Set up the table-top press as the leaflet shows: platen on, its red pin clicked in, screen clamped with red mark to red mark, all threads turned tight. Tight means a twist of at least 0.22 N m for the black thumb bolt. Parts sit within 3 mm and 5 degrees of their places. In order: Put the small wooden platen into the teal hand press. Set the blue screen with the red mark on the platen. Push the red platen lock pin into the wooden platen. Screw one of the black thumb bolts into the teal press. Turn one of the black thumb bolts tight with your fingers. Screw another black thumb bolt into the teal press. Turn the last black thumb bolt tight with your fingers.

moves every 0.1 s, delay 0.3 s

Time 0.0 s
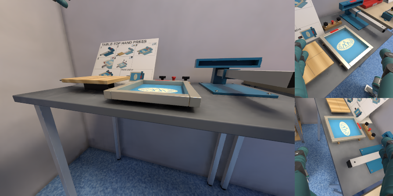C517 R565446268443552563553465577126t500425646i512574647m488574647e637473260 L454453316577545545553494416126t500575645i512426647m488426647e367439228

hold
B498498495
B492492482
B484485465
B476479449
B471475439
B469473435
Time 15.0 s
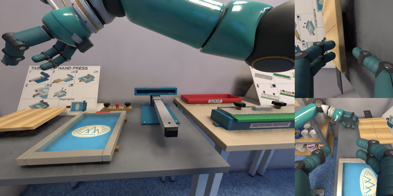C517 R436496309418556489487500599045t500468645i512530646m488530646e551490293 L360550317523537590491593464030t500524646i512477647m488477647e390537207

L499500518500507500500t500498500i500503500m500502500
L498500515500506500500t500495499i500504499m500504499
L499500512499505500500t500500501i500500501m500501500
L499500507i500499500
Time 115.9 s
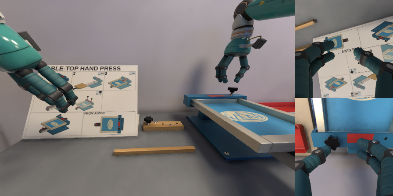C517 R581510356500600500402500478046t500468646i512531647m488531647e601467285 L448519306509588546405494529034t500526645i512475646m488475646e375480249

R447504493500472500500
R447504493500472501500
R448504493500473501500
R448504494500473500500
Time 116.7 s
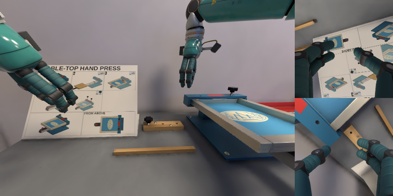C517 R535513349500600500450500413046t500468646i512531647m488531647e582470293 L448519306509588546405494529034t500526645i512475646m488475646e375480249

R448504494500473501500
R451505494500475500500
R464514495501482500500
R480524498501490500500
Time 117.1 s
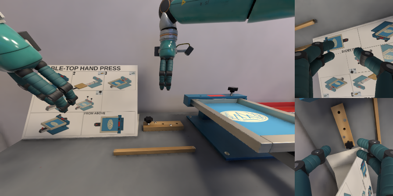C517 R512515346500600500489500401046t500468646i512531647m488531647e566470296 L448519306509588546405494529034t500526645i512475646m488475646e375480249

R493532500500496500500
R498534500
R500524500500500501500
R500510499
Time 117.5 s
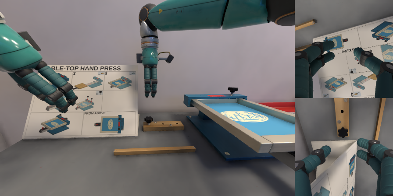C517 R502524345501600500508500400046t500468646i512531647m488531647e557474296 L448519306509588546405494529034t500526645i512475646m488475646e375480249

hold
hold
R501517502
R502533503500501500500
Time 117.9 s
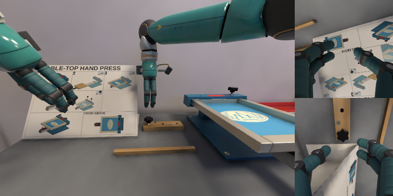C517 R502531344500600500508500400046t500468646i512531647m488531647e558477295 L448518306509588546405494529034t500526645i512475646m488475646e375480249

R502536501
R501530501
R500524500
R500518500
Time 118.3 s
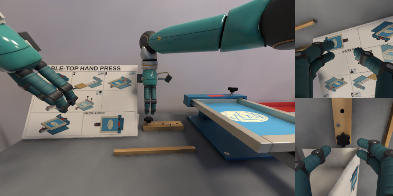C517 R502541345500600500508500400046t500468646i512531647m488531647e557483295 L448519306509588546405494529034t500526645i512475646m488475646e375480249

R500509500
hold
R500500500
hold
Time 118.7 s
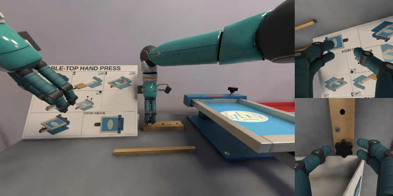C517 R502549345500600500508500400046t500468646i512531647m488531647e557486294 L448518306509588546405494529034t500526645i512475646m488475646e375480249

R500501500
R499502500
R499502500t500504500i500496500m500496500
R499501500t500505500i500495500m500495500
Rt500505500i500495500m500495500
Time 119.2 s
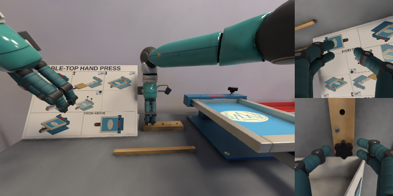C517 R502550345500600500508500400046t500468646i512531647m488531647e557487294 L448519306509588546405494529034t500526645i512475646m488475646e375480249

Rt500505500i500495500m500495500
Rt500505500i500495500m500495500
Rt500505500i500495500m500495500
Rt500505500i500495500m500495500
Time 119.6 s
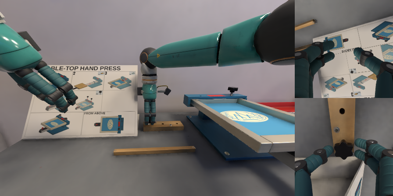C517 R502550345500600500508500400036t500473646i512526647m488526647e556487294 L448519306509588546405494529034t500526645i512475646m488475646e375480249

Rt500501500i500495500m500499500
Rt500506498i500496499m500496499
Rt500519493i500487496m500487496
Rt500529487i500480492m500479492
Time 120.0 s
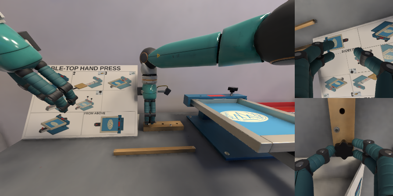C517 R502550345500600500508500400029t500476646i512522647m488523647e556487294 L448519306509588546405494529034t500526645i512475646m488475646e375480249

Rt500523491i500483494m500482494
R500498500t500522491i500482493m500481493
R500487500i500483494m500480493
R500473500
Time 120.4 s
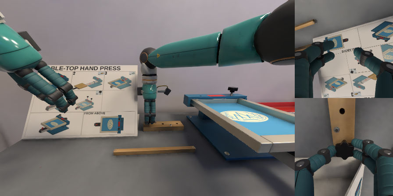C517 R502550345500600500508500400025t500479645i512520646m488522647e556487294 L448519306509588546405494529034t500526645i512475646m488475646e375480249

R500460500
R500453500
R500446500
R501442501500499500500
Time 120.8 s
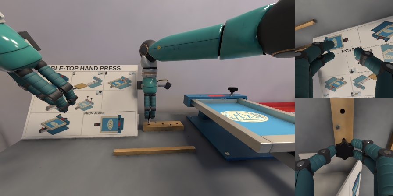C517 R502540345500600500508500400025t500479645i512520646m488522647e557481295 L448518306509588546405494529034t500526645i512475646m488475646e375480249

R504445501500494500500
R509455502500486499500
R518473503500470500500
R526490505500455500500e519499500
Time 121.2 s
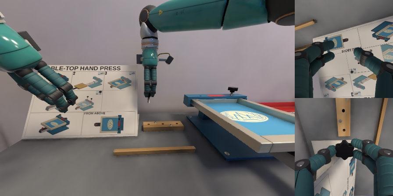C517 R503516345500600500511501401025t500479645i512520646m488522647e558469296 L448518306509588546405494529034t500526645i512475646m488475646e375480249

R531499506500449500500t500523490i500482493m500479492
R531499506501447500500t500526488i500480492m500477491
R531498505501447500500t500528486i500477491m500475490
R531500505500447500500t500530485i500476490m500474489
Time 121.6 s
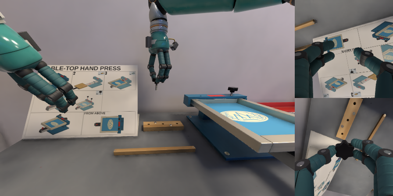C517 R513509347500600500564500423025t500479645i512520646m488522647e564466296 L448519306509588546405494529034t500526645i512475646m488475646e375480249

R531499506500447500500
R531498506500448500500m500473489
R531499506501447500500
R530499506501447500500
